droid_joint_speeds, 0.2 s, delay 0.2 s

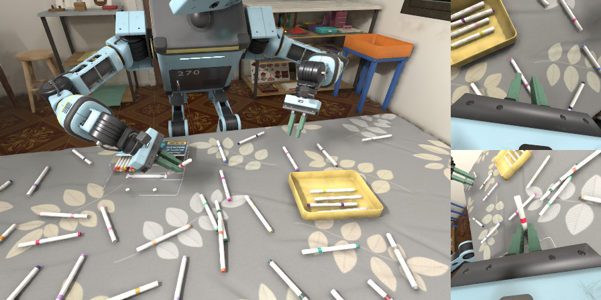R joints 112 47 -70 91 113 -56 -28, 648 -139 533, 9 77 -63, 85 -39 -35, 10. L joints 92 66 -45 126 72 -73 5, 559 262 541, 35 -32 -88, -72 -69 -4, 20. Torso joints 42. Base. Camera 1250 -122 993, -81 17 -57, 21 98 0

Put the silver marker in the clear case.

[0.22, 0.10, -0.23, 0.25, -0.54, -0.03, 1.09, 1.00, -0.07, 0.35, 0.04, -0.38, 0.39, -0.23, -1.21, 0.82, 0.000, 0.000, 0.000, 0.00]
